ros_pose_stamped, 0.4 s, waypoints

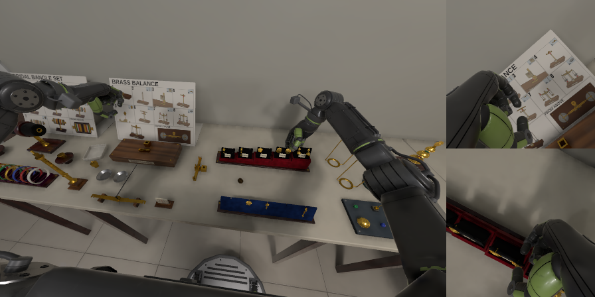R 553 -219 89, -65 29 -70, 74 4 -67, 12, tips 17 28 107, 18 66 108, 6 44 74, -10 40 66, -21 40 59. L 503 412 270, 37 -7 -93, -91 17 -37, 6, tips 18 -32 106, 18 -63 108, 6 -43 74, -10 -40 66, -22 -40 59. Base. Camera 103 10 553, 68 7 -73, 11 -99 0
right_pose: {position: {x: 0.5530, y: -0.2190, z: 0.0889}, orientation: {x: -0.677, y: -0.627, z: 0.152, w: 0.354}}
right_gripper: {position: 0.0118}
right_thumb: {thumb_x: 0.0175, thumb_y: 0.0279, thumb_z: 0.1068}
right_index: {index_x: 0.0177, index_y: 0.0656, index_z: 0.1079}
right_middle: {middle_x: 0.0063, middle_y: 0.0438, middle_z: 0.0739}
right_ring: {ring_x: -0.0095, ring_y: 0.0400, ring_z: 0.0660}
right_little: {little_x: -0.0213, little_y: 0.0396, little_z: 0.0590}
left_pose: {position: {x: 0.5027, y: 0.4121, z: 0.2698}, orientation: {x: -0.628, y: 0.755, z: -0.147, w: 0.120}}
left_gripper: {position: 0.0061}
left_thumb: {thumb_x: 0.0175, thumb_y: -0.0318, thumb_z: 0.1062}
left_index: {index_x: 0.0177, index_y: -0.0625, index_z: 0.1081}
left_middle: {middle_x: 0.0064, middle_y: -0.0431, middle_z: 0.0738}
left_ring: {ring_x: -0.0096, ring_y: -0.0402, ring_z: 0.0660}
left_little: {little_x: -0.0217, little_y: -0.0395, little_z: 0.0593}
base: {forward: 0.0000, left: 0.0000, turn_left: 0.000}

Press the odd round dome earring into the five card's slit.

right_pose: {position: {x: 0.5466, y: -0.2083, z: 0.1239}, orientation: {x: -0.678, y: -0.628, z: 0.150, w: 0.352}}
right_thumb: {thumb_x: 0.0175, thumb_y: 0.0273, thumb_z: 0.1072}
right_index: {index_x: 0.0179, index_y: 0.0653, index_z: 0.1078}
right_middle: {middle_x: 0.0063, middle_y: 0.0439, middle_z: 0.0741}
right_ring: {ring_x: -0.0095, ring_y: 0.0400, ring_z: 0.0662}
right_little: {little_x: -0.0212, little_y: 0.0396, little_z: 0.0591}
left_pose: {position: {x: 0.5029, y: 0.4123, z: 0.2698}, orientation: {x: -0.628, y: 0.755, z: -0.147, w: 0.121}}
left_gripper: {position: 0.0062}
left_thumb: {thumb_x: 0.0175, thumb_y: -0.0319, thumb_z: 0.1062}
left_index: {index_x: 0.0177, index_y: -0.0623, index_z: 0.1080}
left_middle: {middle_x: 0.0063, middle_y: -0.0435, middle_z: 0.0734}
left_ring: {ring_x: -0.0096, ring_y: -0.0404, ring_z: 0.0653}
left_little: {little_x: -0.0207, little_y: -0.0394, little_z: 0.0585}
base: {forward: -0.0001, left: 0.0000, turn_left: 0.000}
